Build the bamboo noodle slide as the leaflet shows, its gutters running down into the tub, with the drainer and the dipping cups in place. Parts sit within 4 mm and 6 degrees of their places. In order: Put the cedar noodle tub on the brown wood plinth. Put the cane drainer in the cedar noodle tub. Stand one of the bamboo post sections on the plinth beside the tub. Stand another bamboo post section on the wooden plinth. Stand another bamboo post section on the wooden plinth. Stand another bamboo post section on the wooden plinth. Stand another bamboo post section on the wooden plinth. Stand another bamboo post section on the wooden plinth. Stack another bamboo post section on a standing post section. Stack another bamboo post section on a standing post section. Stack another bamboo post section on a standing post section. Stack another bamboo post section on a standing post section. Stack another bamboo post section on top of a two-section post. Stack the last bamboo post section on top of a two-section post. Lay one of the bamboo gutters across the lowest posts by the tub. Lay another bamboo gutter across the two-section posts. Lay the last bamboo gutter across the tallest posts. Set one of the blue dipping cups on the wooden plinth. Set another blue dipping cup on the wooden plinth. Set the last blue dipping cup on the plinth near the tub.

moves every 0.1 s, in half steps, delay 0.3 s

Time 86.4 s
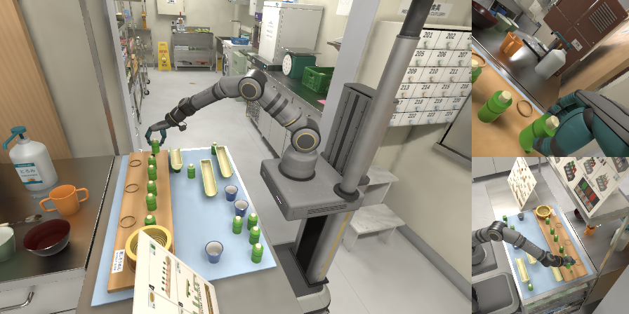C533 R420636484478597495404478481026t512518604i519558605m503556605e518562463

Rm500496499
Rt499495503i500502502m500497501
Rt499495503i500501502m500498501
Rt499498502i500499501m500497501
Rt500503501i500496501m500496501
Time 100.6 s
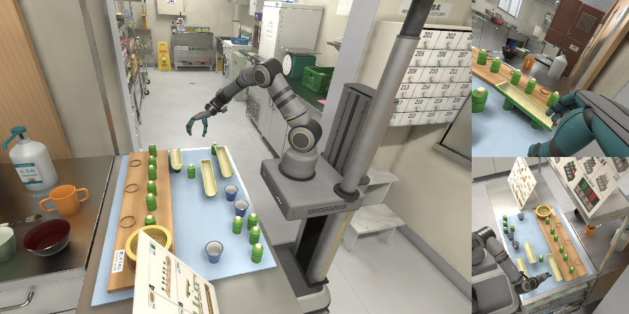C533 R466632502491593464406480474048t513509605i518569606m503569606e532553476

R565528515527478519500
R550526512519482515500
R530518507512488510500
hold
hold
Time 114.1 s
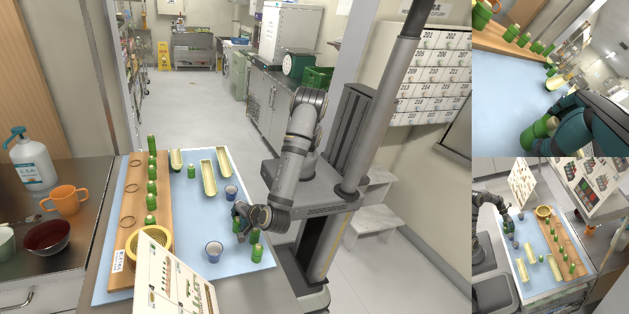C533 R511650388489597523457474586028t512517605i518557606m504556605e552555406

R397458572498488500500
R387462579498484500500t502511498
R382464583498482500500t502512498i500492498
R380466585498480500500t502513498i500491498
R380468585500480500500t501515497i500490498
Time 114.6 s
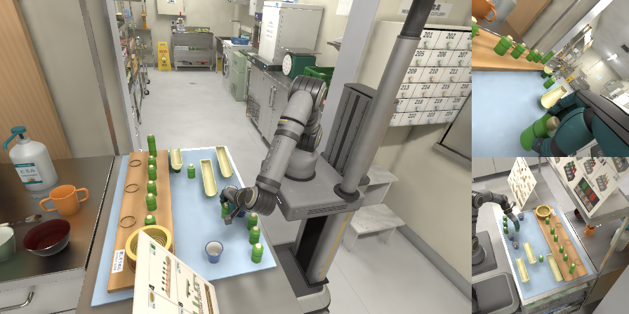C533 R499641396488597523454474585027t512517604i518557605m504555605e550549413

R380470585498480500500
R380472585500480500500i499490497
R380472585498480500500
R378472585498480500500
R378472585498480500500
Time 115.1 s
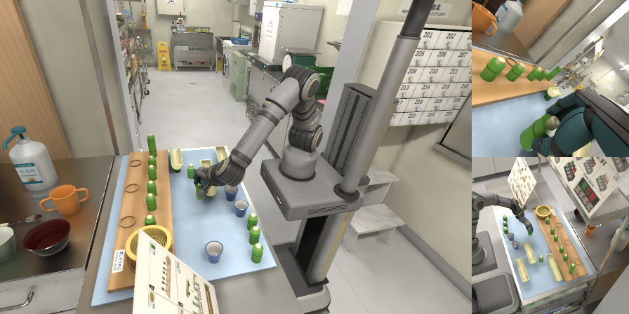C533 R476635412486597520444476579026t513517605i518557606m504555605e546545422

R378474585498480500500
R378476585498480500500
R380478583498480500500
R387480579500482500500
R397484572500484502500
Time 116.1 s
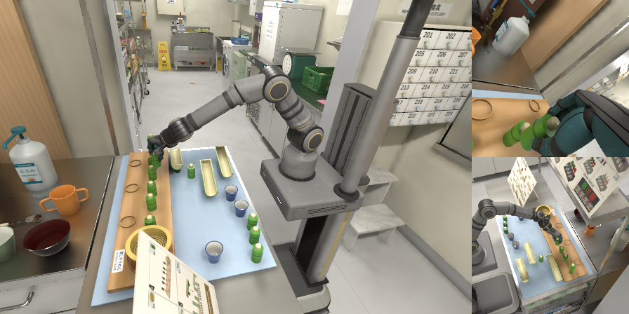C533 R432626443484597515426478563026t513517605i517557605m504555605e530551433

hold
hold
hold
hold
hold
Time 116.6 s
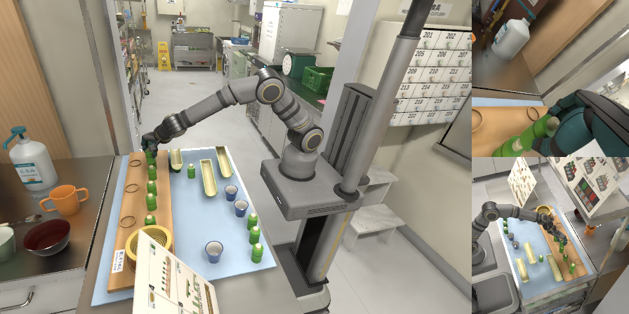C533 R426626447482597514424478561026t513517605i517557605m504555605e527553435

R502500500
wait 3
R498510500496500496500
R496520498492500494500
R494528500
R496526500
R498524500
R500522500
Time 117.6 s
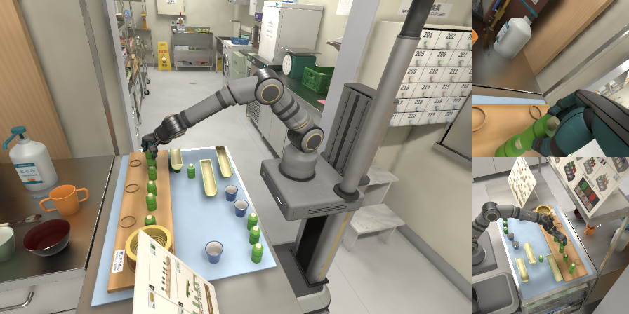C533 R427628446484598512424480561026t513517605i517557605m504555605e526553435

R500520500
R500516500
hold
R500506502
hold
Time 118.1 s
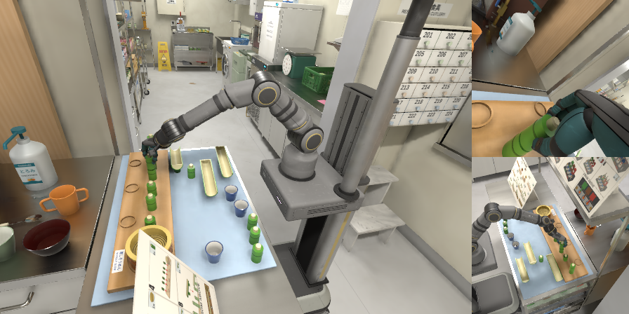C533 R426632446485598510423482562026t513517605i517557605m504555605e524555435

hold
Rt500511498i500492498m500498500
Rt500504499i500497499m500499500
R500500500t500499500i500501500m500501500
Rt500499500i500501500
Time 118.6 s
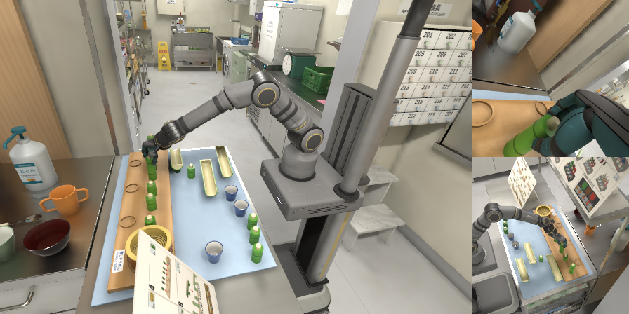C533 R426633446485598510423482562026t513517605i517557605m504555605e524555434

Rt500498500i500502500m500502500
Rt500498500i500502500m500503500
Rt500494500i500507500m500508500
R500498502t500493500i500509500m500511500
Rt500496500
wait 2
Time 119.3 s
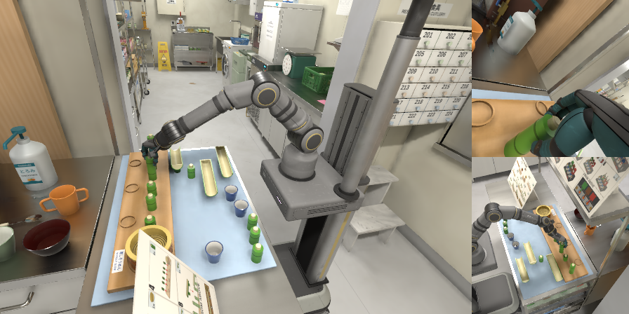C533 R426634446485598510423482562037t512512605i518563606m503562605e524555434

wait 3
R500480500t501499500i500501500m500501500
R502458498
R514440489i500501500
R531434475500498500500
R558450450500496500500
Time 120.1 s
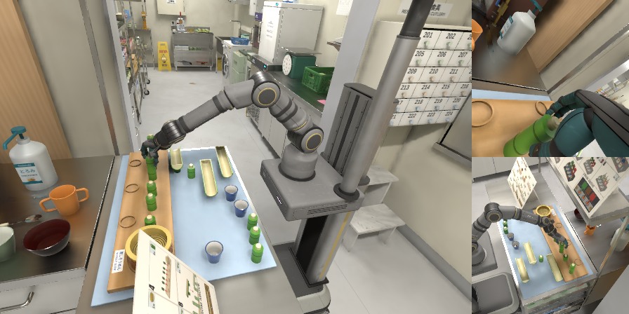C533 R426633446485598510423482562047t512510605i518568605m503569605e524555434

R583468431500494500500
R600486416500490500500
R610496410502488500500
R612504409502484500500
R612508407502482500500
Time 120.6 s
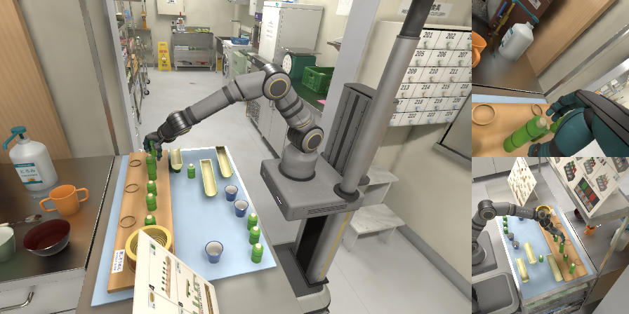C533 R433623440484598510422481560048t513509605i518569605m503570605e533548434

R612510407502482500500
R612510407502482502500
R614512409502482502500
R612514409502482502500
R612514409502482500500
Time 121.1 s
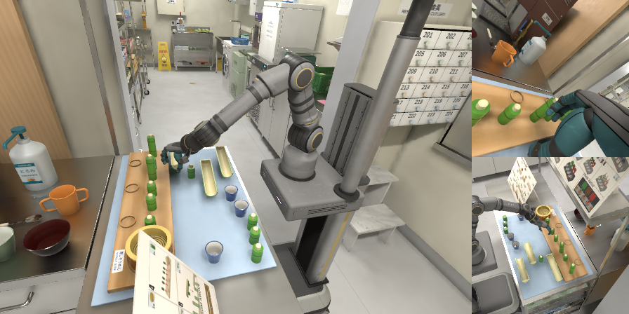C533 R455623422482598510417480552048t513509605i518569605m503570605e547541433

R612514409502482500500
R612516409502480500500
R612516409500480502500
R610518408500482502500
R610520408500482502500
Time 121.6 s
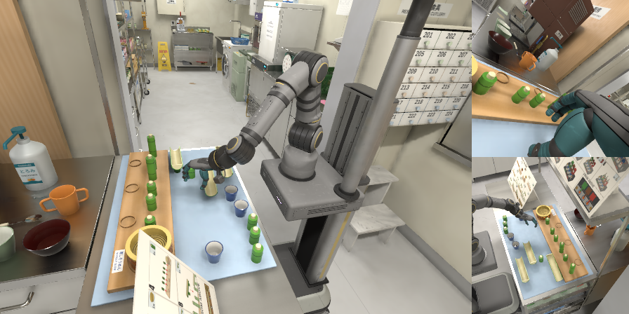C533 R476626403480598509411478541048t513509605i518569605m503570605e556538434

R610522408502482500500
R610524408502480500500
R610524408502480500500
R608528412500482502500
R599530418500484502500
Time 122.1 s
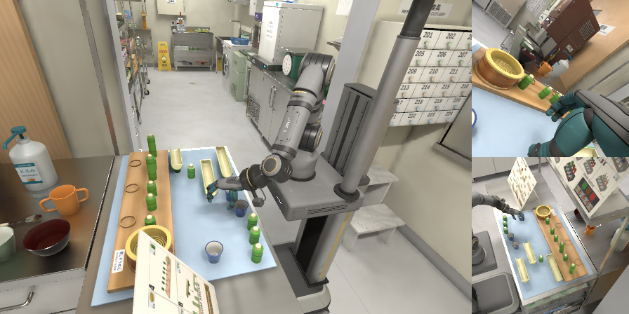C533 R498629385477597507407476529048t513509605i518569605m503570605e560538430

R589534428500484502500
R570536443500486500500
R552536458500490500500
R529528477500494500500
hold
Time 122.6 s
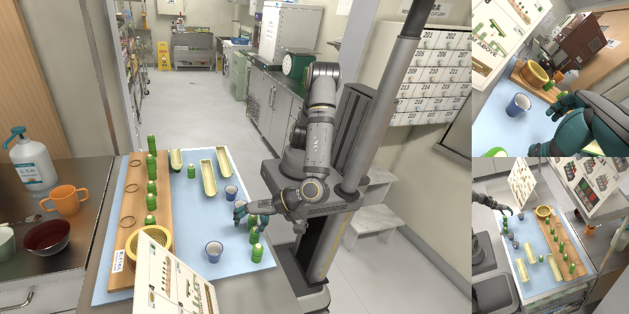C533 R518635368475597505405474518048t513509605i518569605m503570605e562542420

hold
hold
hold
hold
hold
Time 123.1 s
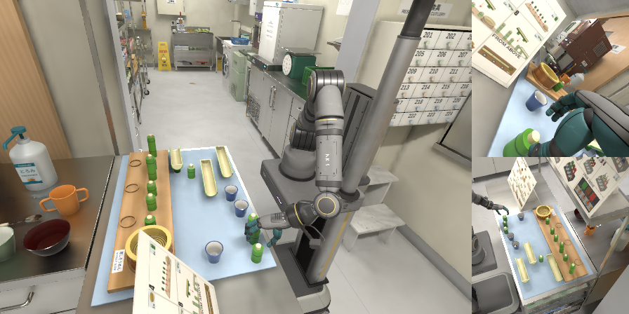C533 R525640362474597504404474513048t513509605i518569605m503570605e563545415

R498498502
R496498502
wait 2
R498510506
R500522508
R500536508
R500544504t500503500i500497500m500497500
R498544502t500505500i500495500m500495500
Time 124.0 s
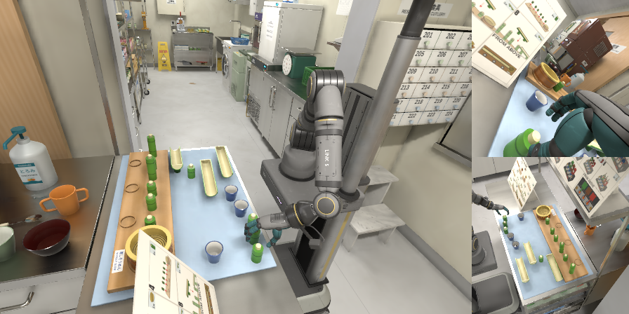C533 R525640362474597504404474513048t513509605i518569605m503570605e563545415

R498538502498498500500t500505500i500495500
R498528502t500505500i500495500m500495500
R500518502t500504500i500495500m500495500
R500510502500500500500t500504500i500494500m500495500
Rt499504500i500494500m500495500
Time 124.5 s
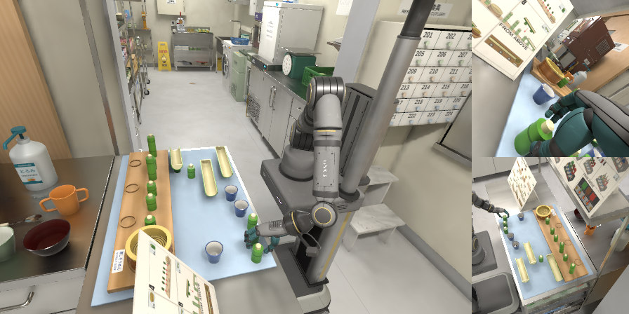C533 R525649363474597503404474513038t513514605i518564605m503564605e562549410

R498502502t499504500i500494500m500495500
Rt500499500i500499500m500495500
Rm500495500
R498500502t500502500i500497499m500499500
R498496502t500508499i500494499
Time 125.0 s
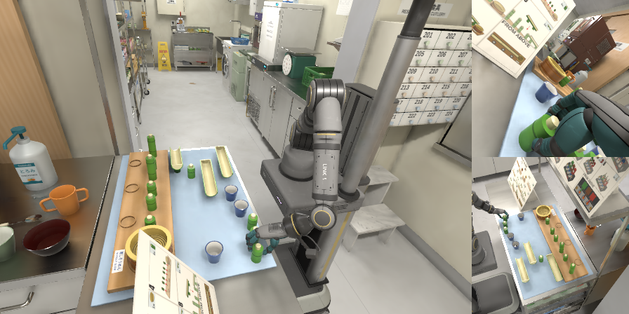C533 R525650363474597503404474513029t513517605i518559606m503558605e562549409

R492480506t500513498i500491498m500499499
R484462511m500498499
R457452528t501512498m500497499
R430450547i499491498
R401454564500502500500
